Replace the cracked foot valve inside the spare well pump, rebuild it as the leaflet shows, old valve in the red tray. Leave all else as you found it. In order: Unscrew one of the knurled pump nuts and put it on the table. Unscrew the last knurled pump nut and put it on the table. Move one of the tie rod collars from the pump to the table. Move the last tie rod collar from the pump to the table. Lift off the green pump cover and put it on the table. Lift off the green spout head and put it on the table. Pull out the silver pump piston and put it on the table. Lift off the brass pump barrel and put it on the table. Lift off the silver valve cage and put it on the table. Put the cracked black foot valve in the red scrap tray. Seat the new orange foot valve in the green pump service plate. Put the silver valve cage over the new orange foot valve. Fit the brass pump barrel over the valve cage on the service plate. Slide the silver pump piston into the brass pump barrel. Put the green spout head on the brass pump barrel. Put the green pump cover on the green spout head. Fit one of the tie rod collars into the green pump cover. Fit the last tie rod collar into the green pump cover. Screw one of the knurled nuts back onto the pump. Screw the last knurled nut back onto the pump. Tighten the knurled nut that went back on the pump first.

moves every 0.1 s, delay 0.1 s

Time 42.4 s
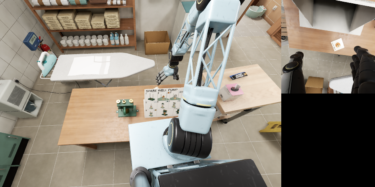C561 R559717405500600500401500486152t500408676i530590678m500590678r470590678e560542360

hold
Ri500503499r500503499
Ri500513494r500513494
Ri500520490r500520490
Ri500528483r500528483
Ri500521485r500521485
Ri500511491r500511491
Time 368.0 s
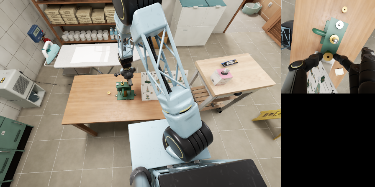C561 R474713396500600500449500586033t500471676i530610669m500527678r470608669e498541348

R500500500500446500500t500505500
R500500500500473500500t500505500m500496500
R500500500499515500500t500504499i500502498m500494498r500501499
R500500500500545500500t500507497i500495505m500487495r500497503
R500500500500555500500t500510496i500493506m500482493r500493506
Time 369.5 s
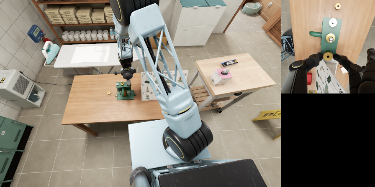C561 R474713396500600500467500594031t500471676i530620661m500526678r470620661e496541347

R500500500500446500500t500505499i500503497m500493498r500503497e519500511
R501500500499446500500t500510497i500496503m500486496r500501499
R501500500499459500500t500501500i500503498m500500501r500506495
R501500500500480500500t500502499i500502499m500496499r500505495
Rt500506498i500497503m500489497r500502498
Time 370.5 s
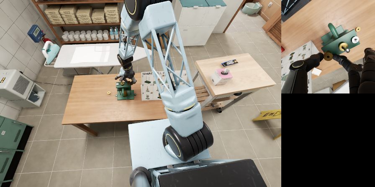C561 R473713396500600500423500563026t500474675i530612667m500523677r470610669e501541350

R500500500500555500500i500492505r500498501
R500500500500555500500
R500500500500554500500t500510497i500494504
R500500500500554500500t500505499i500498501m500492498r500501500
R500500500500554500500t500500499i500502498m500500501
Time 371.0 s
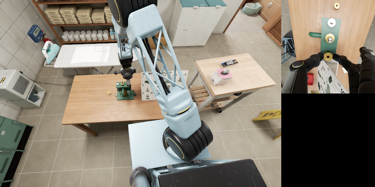C561 R474713396500600500510500600026t500474675i530603673m500523677r470609670e490542344

R500500500500527500500t500499500m500501500
R500500500501485500500
R501500500501455500500t500499500i500502499m500501499r500501499
R501500500500445500500t500498500
R500500500500445499500t500497500m500502500
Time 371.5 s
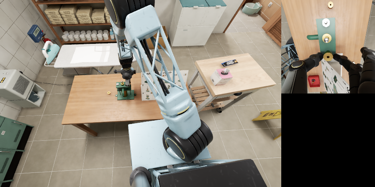C561 R473713396500600500486500599030t500472675i530607670m500526678r470605672e493541345

R500500500500445499500t500499500i500506496r500507495
R500500500499445500500t500504500i500518487m500497500r500520484
R501500500499446500500t500504500
R501500501500473500500t500504500m500496500
R500500500500515500500t500501499m500497499
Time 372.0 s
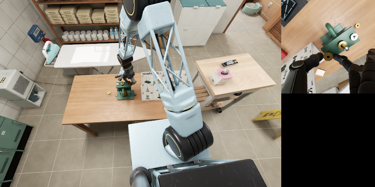C561 R473713396500600500416500554028t500474676i530623658m500525678r470618663e503541351

R499500499500545500500t500505498i500498501m500491497r500504497
R500500500500555501500t500509497i500494505m500484495r500499501
R500500500500556501500t500510497i500491507m500484494r500495504
R500499500500556500500t500510497i500495504m500485495r500492506
R500499500500555500500t500505499i500501500m500493498r500498501
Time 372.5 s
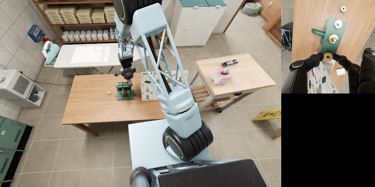C561 R473713396500600500491500600025t500474675i530612668m500523677r470615665e493541346

R500499500500554500500t500499500i500507495m500501500r500505496
R500499500500527500500
R500500500501485499500t500499500m500501500r500504497
R501500500501455499500t500499500m500501500
R501500500500445500500t500498500
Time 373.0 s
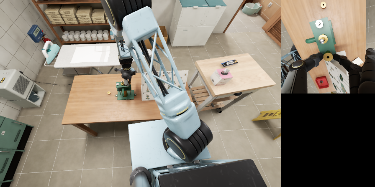C561 R474713396500600500507500600029t500473675i530618663m500525678r470620662e490541344

R501500500499444500500m500502500
R500500500499445500500i500503498r500502498
R500500500500446500500t500504500i500507494r500505495
R500499500500446500500e521500511
R501500500500459500500i500504496
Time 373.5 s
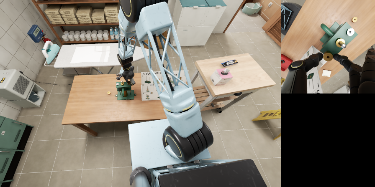C561 R474713396500600500420500560031t500473676i530623659m500527678r470623658e502541351

R500500500500480500500t500501499m500496499r500501499
Rt500505498i500497502m500490497r500496504
Rt500509497i500493506m500483495r500493506
Ri500492506m500487496r500492506
R500499500500515500500t500510497i500492506m500487496r500492506
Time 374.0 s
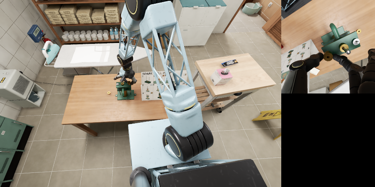C561 R474713396500600500411500545027t500474675i530618662m500524677r470618663e504541352

R500499500500536500500i500492506m500487496r500492506
R500499500500550500500t500510497i500492505m500485496r500492505
R500499500500554501500t500511497i500492505m500485495r500492505
R500499500500555501500i500492505m500484495r500492505
R500499500500555500500i500492504m500485495r500492504
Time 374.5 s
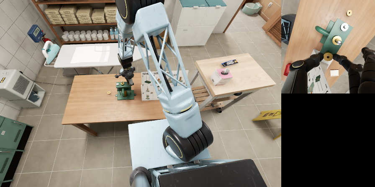C561 R474713396500600500471500596026t500474675i530606670m500524677r470606670e495541347

R500499500500554500500t500505498i500498501m500493498r500498501
R500499500500553500500t500499500i500504497m500499500r500505497
R500499500500527500500m500501500
R500499500500485499500t500499500
R501500500500455499500i500502499m500501500r500501499
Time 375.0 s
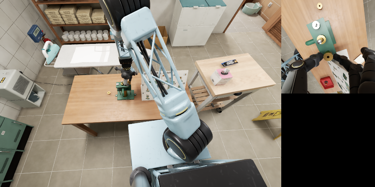C561 R474713396500600500525500597029t500473676i530607669m500525678r470608669e489542343

R501500500500445500500t500498500m500501500
R501500500500445500500
R500500500500445500500t500500501i500507496r500508495
R500500500500446500500t500504500i500516488m500497500r500517488
R500500500499446500500t500505500m500496500
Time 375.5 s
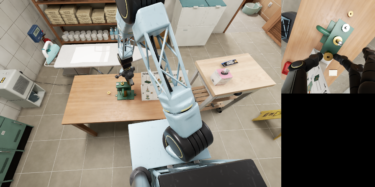C561 R474713396500600500433500574030t500472676i530615664m500526678r470616664e500541349

R501500500499473500500m500496500
R500500500500515501500t500504498i500502499m500495498r500501499
R499500500500545500500t500508497i500497503m500487496r500495504e478499488
R499500500500555500500t500511496i500493506m500483494r500493506
R500499500500556500500i500493506r500492506
